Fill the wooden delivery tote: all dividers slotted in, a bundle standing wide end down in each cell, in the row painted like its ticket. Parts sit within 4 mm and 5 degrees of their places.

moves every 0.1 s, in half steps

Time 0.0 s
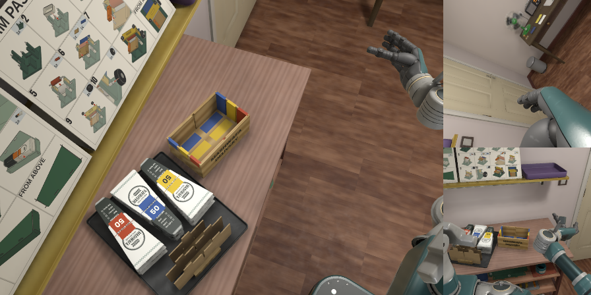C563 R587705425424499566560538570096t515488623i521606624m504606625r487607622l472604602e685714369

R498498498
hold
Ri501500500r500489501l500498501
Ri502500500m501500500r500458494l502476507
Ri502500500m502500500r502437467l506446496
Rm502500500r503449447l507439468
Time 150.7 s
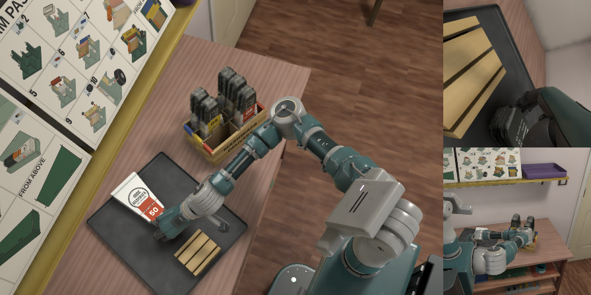C563 R445821348464587534432500427059t515510624i524583625m506583626r490540566l479539560e536759404

R500510498t500504500i500495500m500494500
Rt500504500i500495500m500494500
Rt500504500i500495500m500499499
Rt500504500i500495500
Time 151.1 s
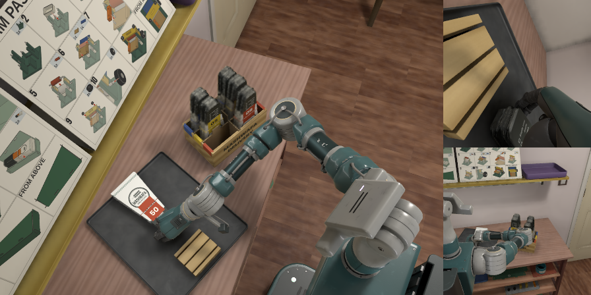C563 R445822348464587534432500427050t515513624i524578626m506580625r490540566l479539560e536760404

Rt500499500i500495500
Rt500503500i500498500m500497500
Rt501508499i499497499m500495499r500500497l500500498
Rt501510499m500495499
Rt501510499i500496499m500495499r500500497l501500497
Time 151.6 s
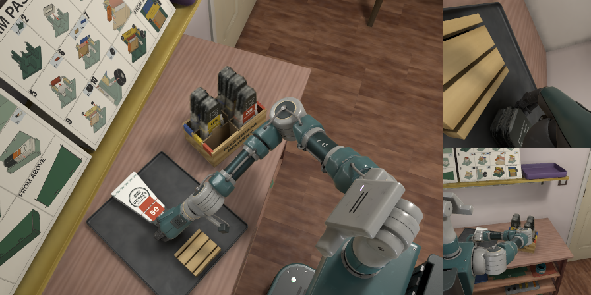C563 R445822348464587534432500427048t515514624i524577625m507578625r490540563l479539558e536760404

Ri500495500r500500497l501501497
R500496498r500500497
R502482496502500502500r500500497l500500498
R504462494504500504500t500509499r500500497l500500498
R505434492506500506500
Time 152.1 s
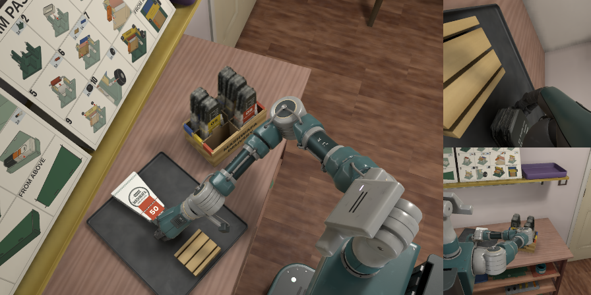C563 R445819348463586535432500427048t515514624i524576626m507578625r491540560l479539555e537758404

R502410496507500509500r500501497l500501498e497454514
R494394504509500509500
R483390513511502509500
R468394526511500511500r499501499l500501498
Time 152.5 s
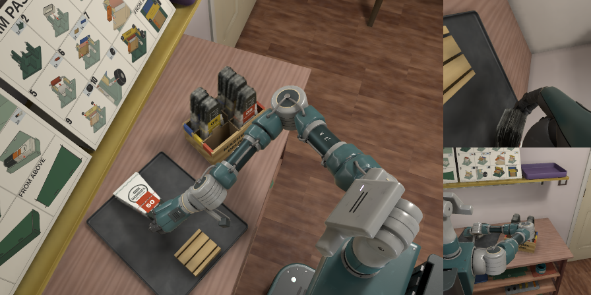C563 R443799349458581540432500427047t515515624i524576626m507577625r491541557l479540553e536748407

R457402537511500511500
R444414548511500511500
R436426554509500511500m500497500r500502499e490456499
R430444559509500511500e486464495
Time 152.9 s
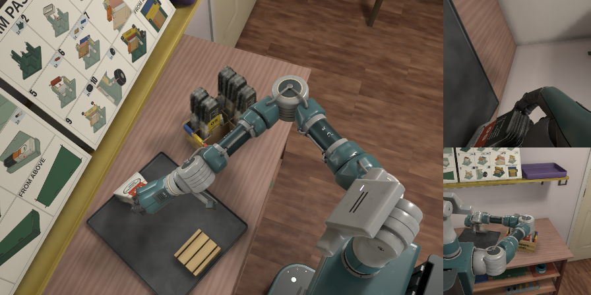C563 R433781359452575545432500427047t516515624i524576626m507576625r490542556l478541551e534738408

R432460559509500511500e488474495
R444476548507500509500
R461486535506500504500
R479496517
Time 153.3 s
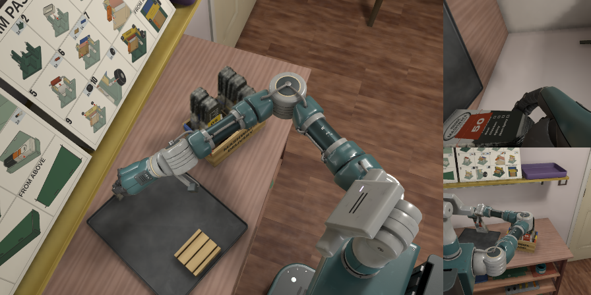C563 R421774370448570549432500427047t515515624i524576626m507576625r490543556l478541551e531734406

hold
hold
hold
R500494498t501512499i499493499m500497499
R502480498t501513499
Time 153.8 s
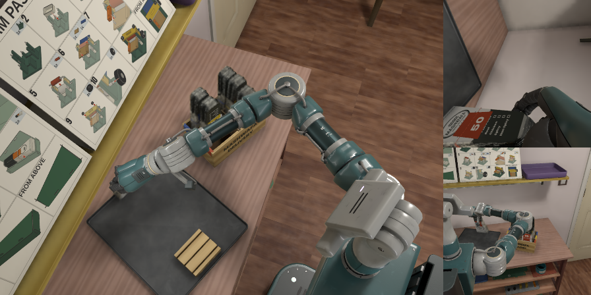C563 R420773371448570549432501427047t515515624i524576626m507576625r490543556l478541551e531734406

R506462500498502498500t501515499i499491499m500495499
R518444503498502496500t501514498
R531432510496504494500
R543426515495504492500
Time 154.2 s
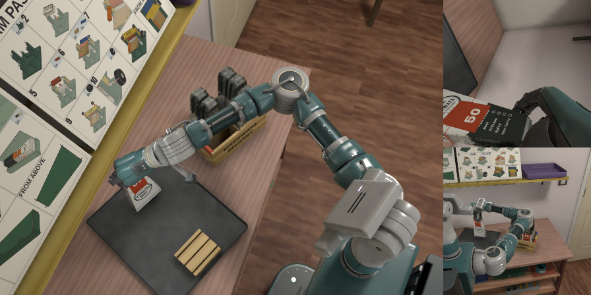C563 R423764372450572548431501428045t516516625i524577626m507576625r490543556l478541551e533728407

R559430522495504490500e545456521
R570436527495504488500e554456524
R582444530493506485500
R588450530493506485500
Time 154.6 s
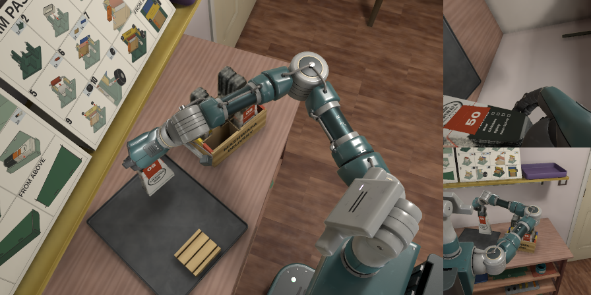C563 R437751378458578547429504430045t516516625i524577626m507575625r490543556l478541551e544720412

R590454532493506485500
R588456536493506485500
R587460540493506485500t499513498i499490498
R585462544493506487500
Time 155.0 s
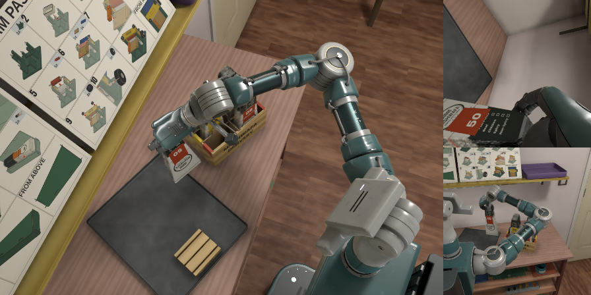C563 R455743386467584544427507432045t516516625i524576626m507575625r490543556l478541551e558717416

R585468550493504487500
R582476556495504490500e578502510
R578486562497504492500e578508508
R574490561496504494500e576516505
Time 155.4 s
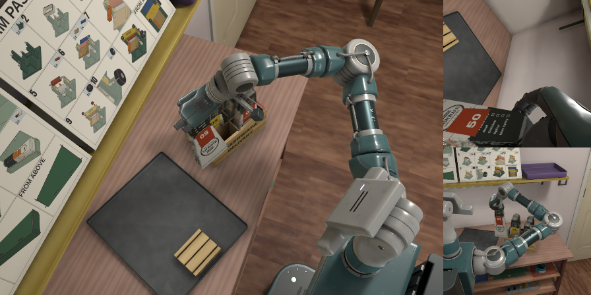C563 R472738397474587541425509434045t515516624i524576626m507575625r490543556l478541551e574718418

R562496555e564518503
R551500544e552516500
R536500529e536512499
R525500518e526506498
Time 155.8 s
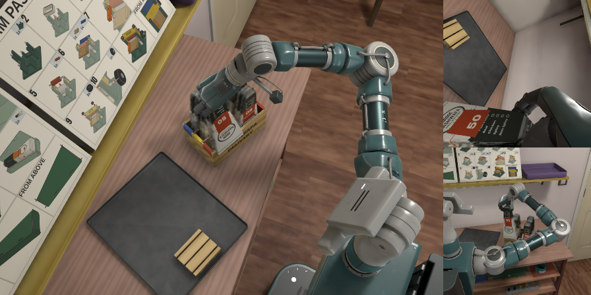C563 R483739407475588540425509434045t515516624i524576626m507575625r490543556l478541551e585721418

R514498507
hold
hold
hold
R500496498
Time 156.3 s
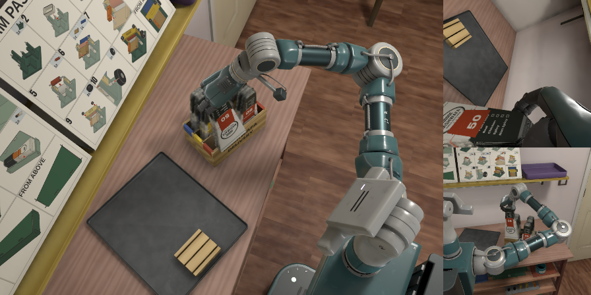C563 R485739409476588540425509434045t515516624i524576626m507575625r490543556l478541551e587721418

R500496498502498500500
R500498498502498502500
R500498496504498504500
R502498498506498506500
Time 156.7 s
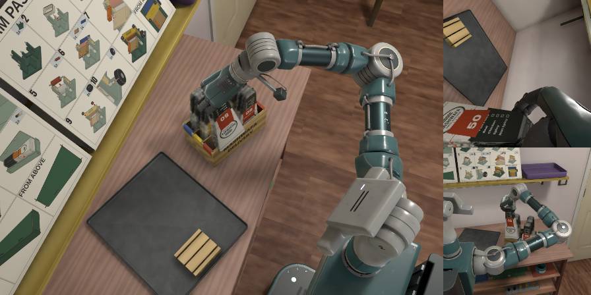C563 R485739409474588541426509434045t515516624i524576626m507575625r490543556l478541551e588721418

R502500500508498507500
R502500500506498506500
R500500500506498506500
R500498498506498506500
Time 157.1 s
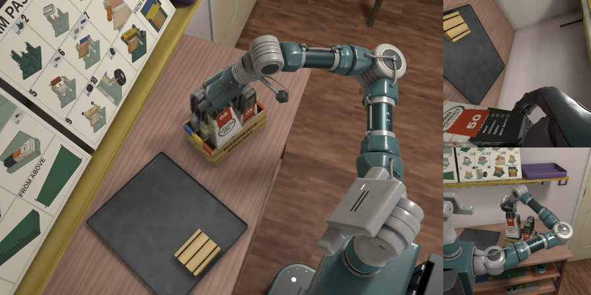C563 R484739410469584544426508433045t515516624i524576626m507575625r490543556l478541551e590723418

R500498498506498506500
hold
hold
R502498496
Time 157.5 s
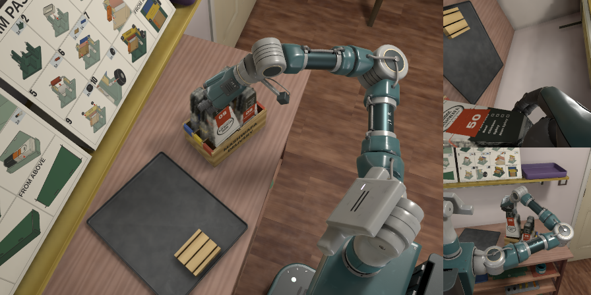C563 R484739410466582546427508433045t515516624i524576626m507575625r490543556l478541551e591723418

hold
hold
R500498496
R500500498
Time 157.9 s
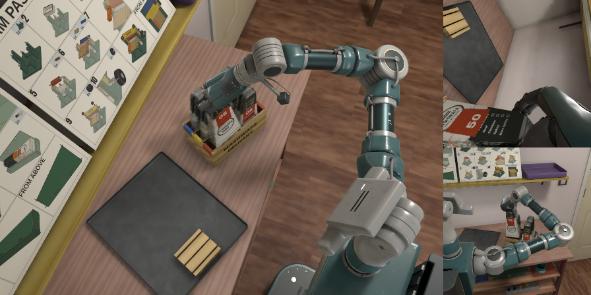C563 R484739410466582546427508433045t515516624i524576626m507575625r490543556l478541551e591723418

R498504500502500500500
R498508500502498502500
R498512500502498502500
R500516500502500502500
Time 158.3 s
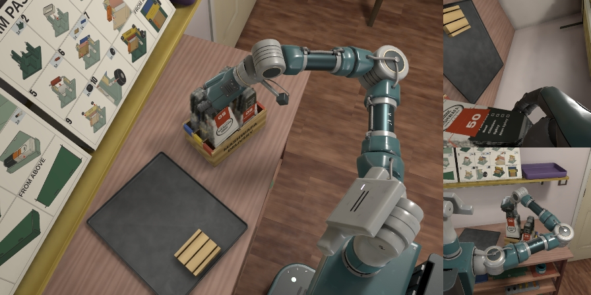C563 R484741411465581546427508432045t515516624i524576626m507575625r490543556l478541551e592724418

R498518502
R496518502
R496516500
R496514498500500502500
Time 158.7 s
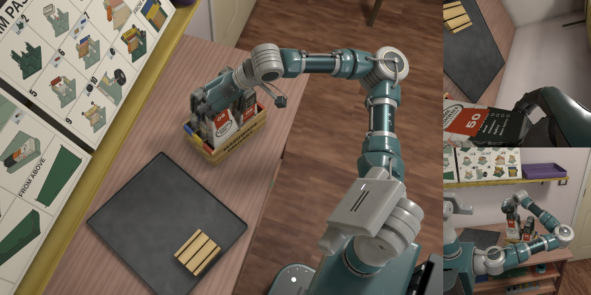C563 R483745412465581547427507432045t515516624i524576626m507575625r490543556l478541551e592725418

R500512498500500504500
R504510500498500506500
R512508505496500506500
R514508507494500506500
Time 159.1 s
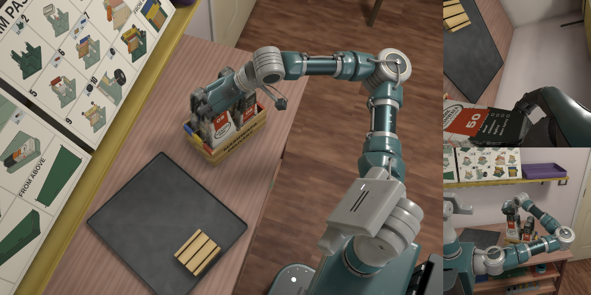C563 R483748413462581545427504432045t515516624i524576626m507575625r490543556l478541551e595727417

R516508507494500506500
R514508507496500506500
R514508505496500506500t501514498i500492499m499495499
R510506503
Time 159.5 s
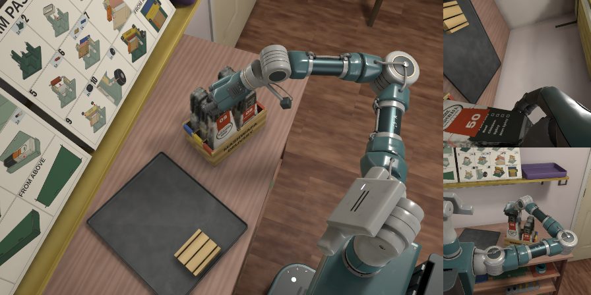C563 R486750415459581542427498432045t515516624i524576626m507575625r490543556l478541551e600728416

hold
hold
hold
R500508496
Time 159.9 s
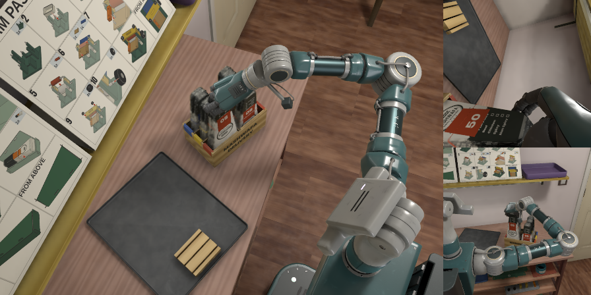C563 R486751415459581542427497432045t515516624i525576626m506575625r490543556l478541551e601729416

R502520496
R502540496500498502500
R502554496
R502566496
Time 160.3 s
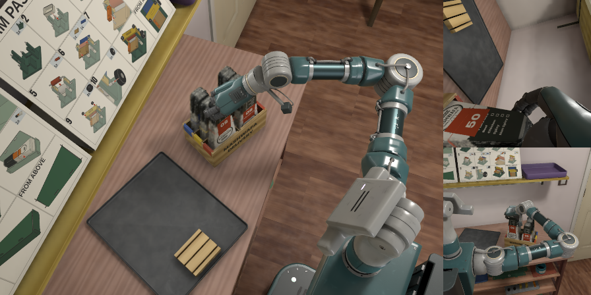C563 R486757415458581541427497432045t515516624i525576626m506575625r490543556l478541551e603730415

R500564496
R500552496
R500536494
R500520496
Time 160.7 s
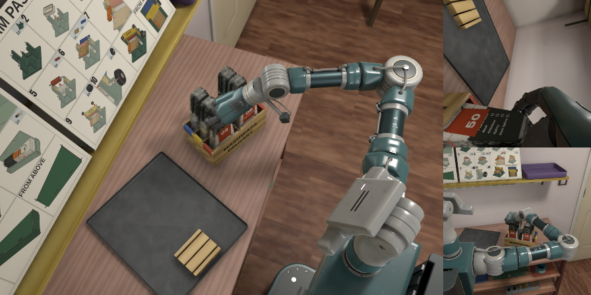C563 R486770415457580541427497432045t515516624i525576626m506575625r490543556l478541551e604732415

R502510496
R502502496
R500502496500500500500
hold
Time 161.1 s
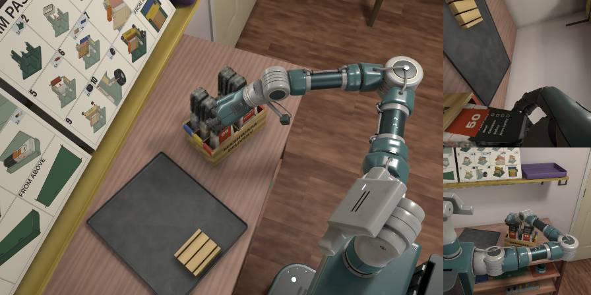C563 R486771415457580541427496432045t515516624i525576626m506575625r490543556l478541551e604732415

hold
R500504496t501510499i499493499m500497499
Rt500503500i500498500m500499500
Rt500499500i500501500m500501500
Ri500502500m500502500
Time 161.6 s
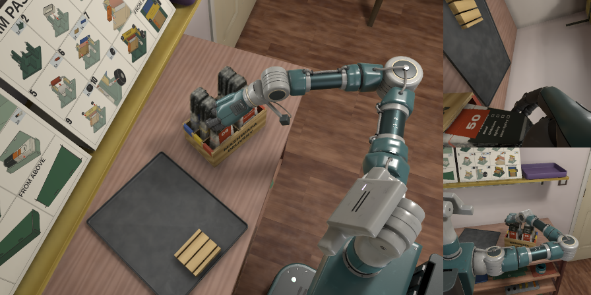C563 R486771415457580541427496432047t514514625i524576626m506575625r490543556l478541551e604732415

Rt501499500i500503500m500503500
R500498496t501499500i500503500m500503500
R500480496t501495500i500506500m500506500r500499501l500499501
R502458498t501490500i500511500m500510501r500499502l501498503
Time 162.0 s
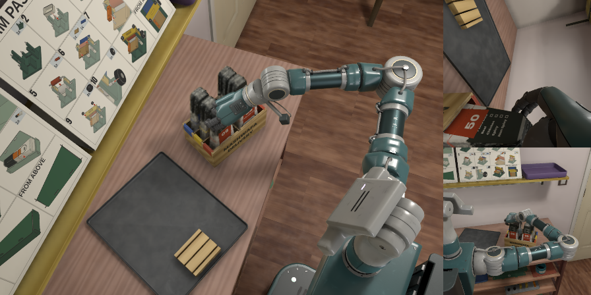C563 R486770415457580541427496432056t515510625i524582626m506581625r490542556l478541551e604732415

R504434502t501490500i500511500m500511501r500498506l500498505
R509422511502502500500t500494500m500508500r500499504
R522432536504502500500i499503500r500499507l500500502
R534456563506504500500l500501503
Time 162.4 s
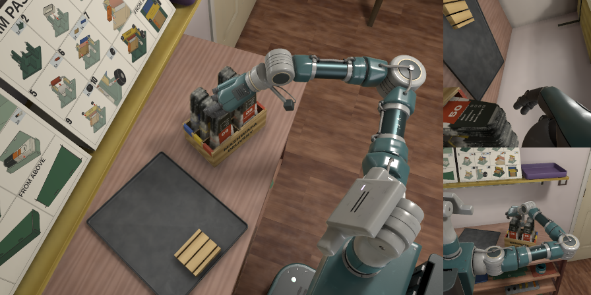C563 R488757418457580543427497432074t515502625i524591626m506591625r490541562l478539556e605730415

R542478581506504502500r500499503
R546492585506504502500t500501500r500500502l501500502
R544506579506504500500r500500501l501500501
R537516569506504500500
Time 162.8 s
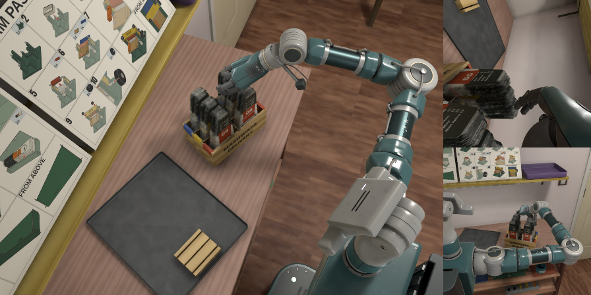C563 R498756437458577547425499434074t515503625i523591626m506591625r490540566l479540558e611731412

R527524548l500499501
R516524529
R507514511
hold
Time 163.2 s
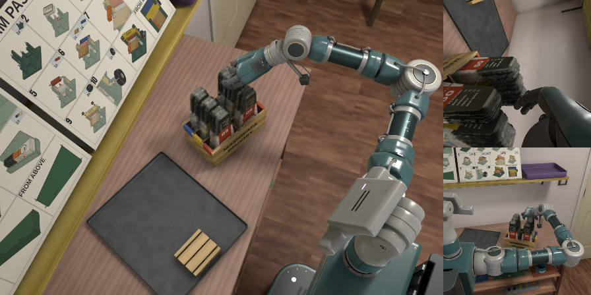C563 R501760443458577548424500435073t515503625i523591626m506591625r490540566l479539559e613731411

R500500496
hold
R500502496t500502500i500499500m500497500
R500516496502500498500t500504500i500497500m500495500
R500534496502502498500t500504500m500495500
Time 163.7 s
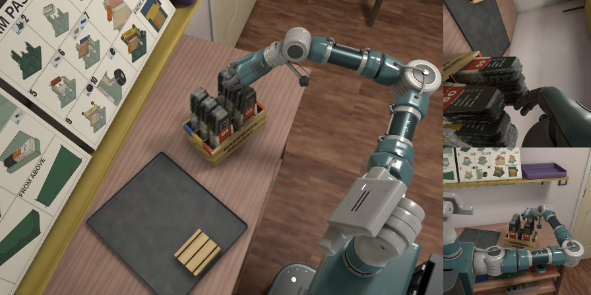C563 R501761443458577548424500435070t515504625i523590626m506588625r490540566l479539559e613731411

R500548496t500504500i500497500m500495500
R500552496t500504500i500497500m500495500
R500542496t500504500m500495500
R500526496t500504500i500497500m500495500
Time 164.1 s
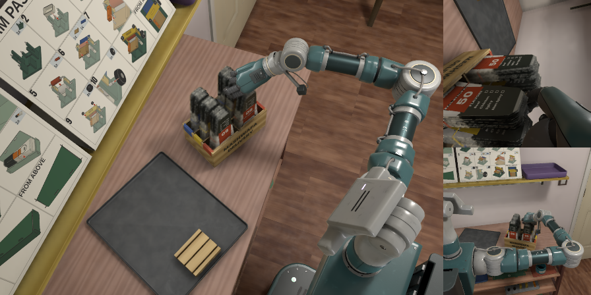C563 R501771443459577549424501435059t515510625i523586626m506582625r490540566l479539559e614732411

R500510496t500504500i500497500m500495500
Rt500504500i500497500m500495500
Rt500504500i500497500m501500500
Rt500504500i500496500m500501500
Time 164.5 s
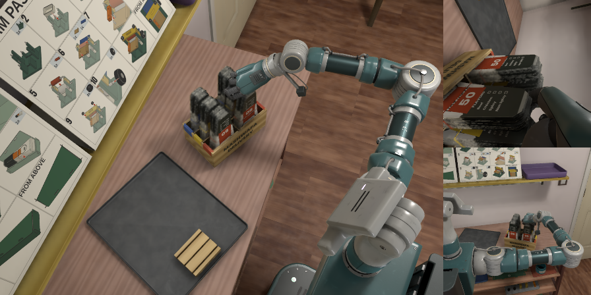C563 R501772443459577549424501435051t515514625i523583626m507579625r490540566l479539559e614732411

Rt500504500i500496500
Rt500504500i500496500
Rt500499500i500500499
Rt500503499i500498499m500497499r500500499
Rt500508499i500496500m500495499r500500497l500501498
Rt501511499i500494500m500494499l501500497
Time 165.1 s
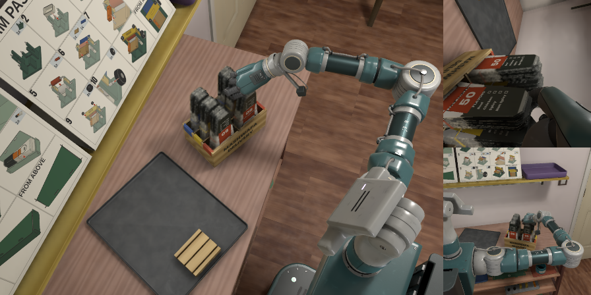C563 R501772443459577549424501435048t515517624i524580625m506579625r490540565l478539559e614732411

Rr500500497l501501497
Rt500511498i500493499m500493499r500500497l501501498
Rr500500497l501501498
Rr500500497l500500498
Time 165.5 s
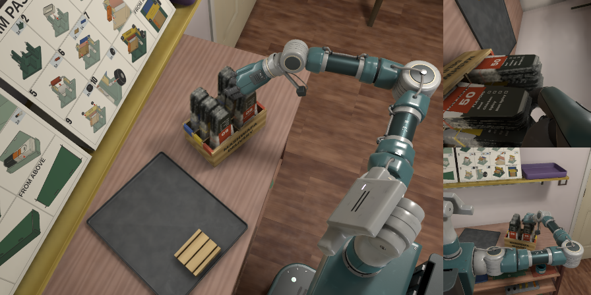C563 R501772443459577549424501435046t515517624i524579625m506578625r490540561l479540555e614732411

Rm500494499r500500497l500500498
hold
Rr500501497l500501498
hold
R500496496
R500492496r499501499l500501499
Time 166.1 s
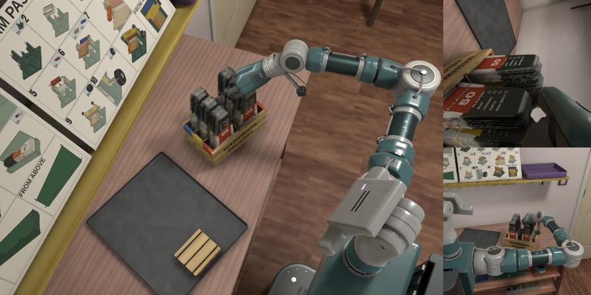C563 R501772443459577549424501435046t515517624i524579625m507578625r490541557l479541552e614732411

R498492494500498500500
R499492492
R499494492500498500500t501511499r500502499
R501494492500498498500
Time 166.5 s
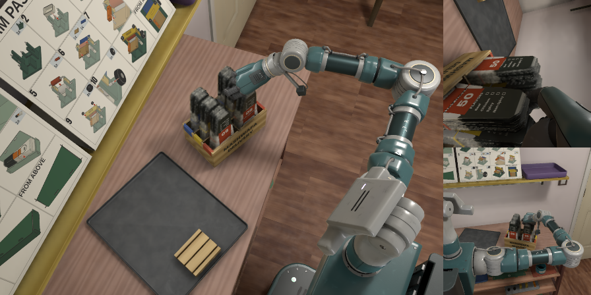C563 R500771442459577548425501434046t516517624i524579625m507578625r490543556l478542551e614732411

R500498494
R500500494500498500500
R500502496
R500502496
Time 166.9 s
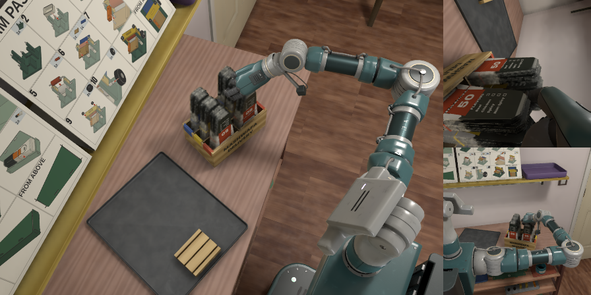C563 R500772442458577548425501433046t516517625i524579625m507578625r490543556l478542551e614732411

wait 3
R502502498t500509499i499496500m500496499
Rt500503500i500499500m500499500
Rt500499500i500501500m500501500
R500502498t501498500m500501500
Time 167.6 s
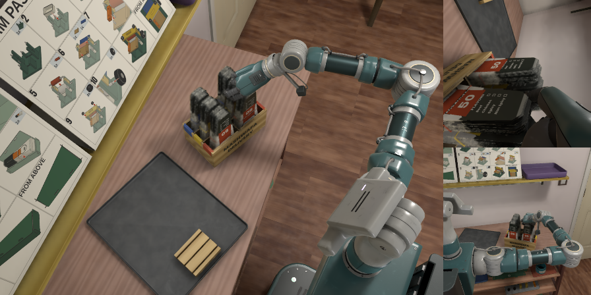C563 R500772442458577548425501433049t515516625i524581625m507579625r490543556l478542551e614732411

Rt501498500i500502500m500502500
R500498496t500497500i500502500m500502500
R500480496t500494500i500505500m500505500r500499501l500499501
R502460496t499489500i500511500m500510500r500500503l500500503
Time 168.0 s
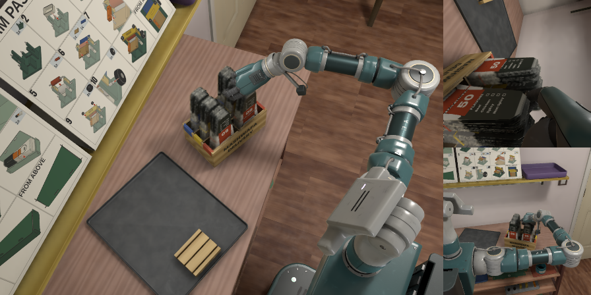C563 R500772442458578548425501433055t516513625i524583625m507582625r490543556l478542551e613732411

R502436494t499490500r500499505l500498505
R509428487i500504500r500497505l500499503
R520444467r500498505l501498504
R535474452r500499504
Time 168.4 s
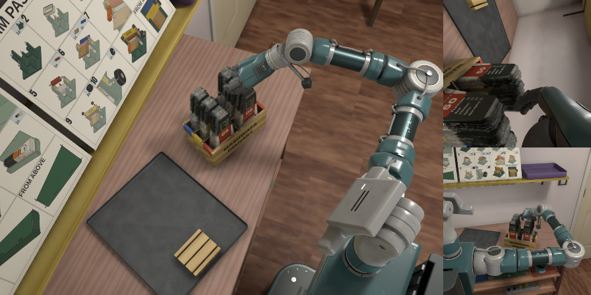C563 R503759438458577548425501433073t515503625i524591625m507591625r490540563l478539557e615731410

R535498454l501499503
R527506466500500502500r500500502
R511508481r500500502
Rl500500501
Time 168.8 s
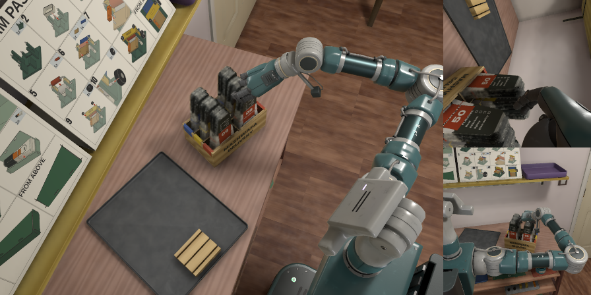C563 R508760433458577548425500434073t515503625i524591625m507591625r490540566l479539559e622730407

hold
hold
R500516496t500502500i500498500m500497500
R500534496t500504500i500495500m500495500
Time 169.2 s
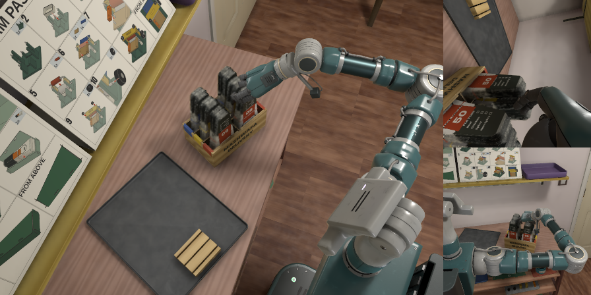C563 R507762433458577548425500434071t515503625i524590625m507589625r490540566l479539560e622730407

R502548496
R502550498502500500500t500504500i500495500m500495500
R502540498t500504500i500495500m500495500
R500526496i500495500m500495500
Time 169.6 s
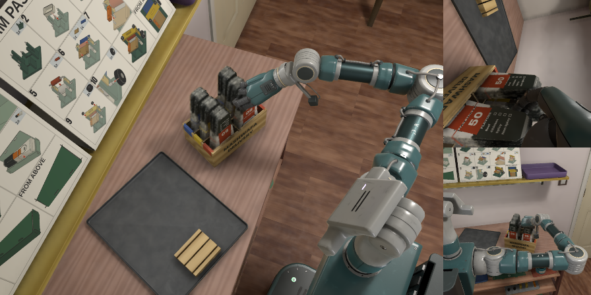C563 R508771433458577548425501434060t515508625i524583625m507583625r490540566l479539560e622730406

Rt500504500i500495500m500495500
R500502496t500504500i500495500m500495500
Rt500504500i500495500m500495500
Rt500504500i500495500m500495500
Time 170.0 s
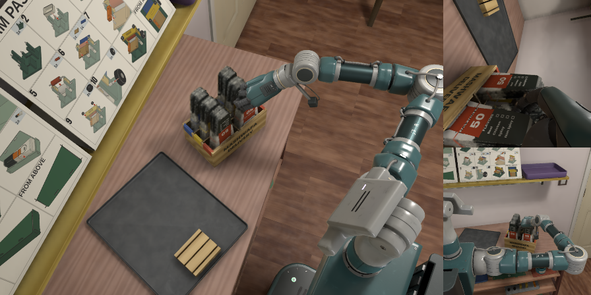C563 R508772433458577548425501434050t515512625i524578626m507577626r490540566l479539560e622730406

Rt500504500i500495500m500495500
Rt500500499i500499500m500499500
Rt500505499i499498499m500498499r500500499l500500499
Rt501510499i499497499m500497498r500500497l501500498
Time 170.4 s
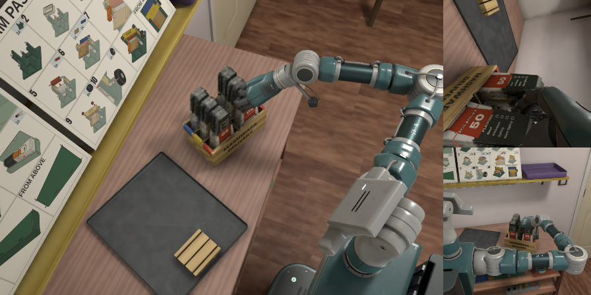C563 R508772433458577548425501434048t515513624i524576625m507575625r490540566l478539559e622730406

Rt501513499i499495499m500495498l501500497
R500498496r500500497
Rt500512499i500493500m499494499r500500497l501501497
Rt500511499r500500497
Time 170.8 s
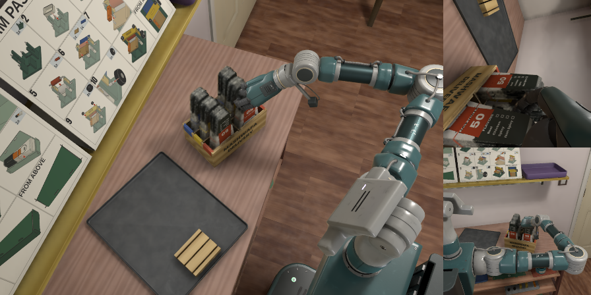C563 R508772433458577548425501434046t515514624i524576625m506575625r490540562l479539556e622730406

Rr500500497l500500498
R500496496r500500497l500500498
R500494496
R500492496i499494499r500501497l500501498
